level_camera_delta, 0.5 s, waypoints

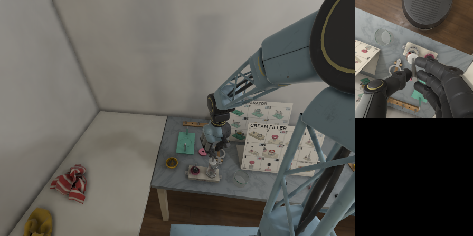R 178 635 467, 7 100 0, -98 7 -20, 8, tips 0 -16 176, 30 10 177, 0 15 178, -30 11 177. Base. Camera 1737, 0 68 73, 100 0 0

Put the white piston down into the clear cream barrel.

R497511499503500485492t500503499i500500500m500496498r500500500 B500500500
